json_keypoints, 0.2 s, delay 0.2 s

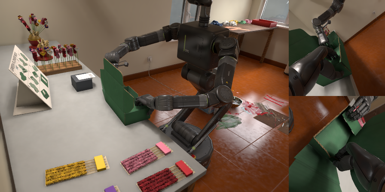R 599 -126 804, 22 -19 -96, 5 98 -19, 0, tips 15 38 124, 21 50 125, 4 49 124, -12 49 121, -27 49 109. L 536 129 818, -1 -39 -92, 2 92 -39, 55, tips 17 -14 125, 21 -83 126, 4 -85 125, -12 -87 121, -27 -82 109. Base. Camera 1108 874 1439, -52 -69 -50, -82 57 6
{"right": {"points": [572.8, -103.3, 918.5, 598.9, -136.2, 805.7, 600.0, -116.6, 802.0], "thumb": [14.7, 38.0, 123.8], "index": [20.7, 50.2, 125.1], "middle": [3.6, 49.4, 124.4], "ring": [-11.8, 48.5, 120.7], "little": [-27.1, 48.5, 109.1]}, "left": {"points": [536.5, 176.0, 928.7, 536.4, 163.2, 803.6, 534.6, 94.5, 833.0], "thumb": [16.6, -14.4, 124.6], "index": [21.1, -83.5, 125.5], "middle": [3.9, -84.9, 125.1], "ring": [-12.4, -87.2, 121.5], "little": [-27.4, -81.7, 109.2]}, "base": [0.0, 0.0, 0.000]}

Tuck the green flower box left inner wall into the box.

{"right": {"points": [574.0, -103.2, 912.5, 598.9, -136.6, 799.5, 599.9, -116.9, 795.7], "thumb": [15.1, 75.6, 103.4], "index": [17.9, 21.7, 107.6], "middle": [4.1, 43.9, 122.5], "ring": [-11.7, 48.0, 120.5], "little": [-28.0, 49.3, 109.3]}, "left": {"points": [541.6, 168.2, 924.6, 544.2, 153.2, 802.1, 541.7, 99.4, 822.2], "thumb": [14.3, -20.3, 123.5], "index": [21.1, -78.7, 125.5], "middle": [3.9, -82.7, 125.1], "ring": [-12.4, -86.1, 121.5], "little": [-27.4, -80.6, 109.2]}, "base": [0.0, 0.1, 0.000]}
